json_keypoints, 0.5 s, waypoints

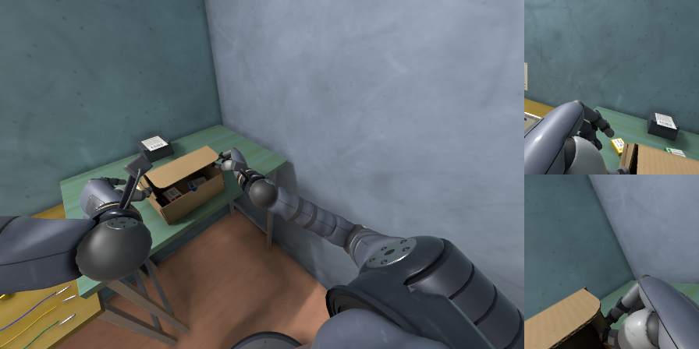R 595 -171 108, 76 58 -30, 66 -67 34, 0, tips 14 36 125, 16 53 126, 6 45 63, -10 43 56, -22 42 51. L 522 40 165, 73 -37 -57, -62 -72 -32, 27, tips 15 -18 124, 15 -76 125, 6 -43 74, -10 -41 64, -22 -40 57. Base. Camera 121 -46 445, 64 -42 -65, -55 -83 0
{"right": {"points": [504.7, -241.0, 144.1, 588.8, -164.3, 104.9, 601.9, -177.7, 111.8], "thumb": [14.2, 35.6, 125.2], "index": [16.4, 52.5, 125.9], "middle": [6.4, 44.8, 62.9], "ring": [-9.8, 42.9, 55.9], "little": [-21.8, 41.7, 51.1]}, "left": {"points": [434.3, 84.3, 233.8, 507.4, 23.0, 157.3, 536.5, 56.9, 172.4], "thumb": [15.2, -17.7, 124.3], "index": [15.1, -76.2, 125.3], "middle": [6.3, -43.5, 73.5], "ring": [-10.2, -40.8, 63.7], "little": [-22.0, -39.8, 57.5]}, "base": [0.0, 0.0, 0.000]}

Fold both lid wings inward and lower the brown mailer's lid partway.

{"right": {"points": [506.3, -241.7, 142.3, 589.6, -164.8, 102.0, 602.9, -178.1, 108.8], "thumb": [11.5, 48.2, 121.3], "index": [18.0, 41.3, 122.1], "middle": [6.4, 44.8, 62.8], "ring": [-9.9, 43.1, 55.7], "little": [-21.0, 41.0, 51.0]}, "left": {"points": [480.1, 18.4, 319.8, 518.7, -40.9, 219.9, 558.2, -16.9, 232.5], "thumb": [15.3, -17.2, 124.3], "index": [15.1, -76.5, 125.4], "middle": [6.3, -43.8, 74.1], "ring": [-10.2, -39.8, 66.0], "little": [-21.6, -38.8, 59.7]}}
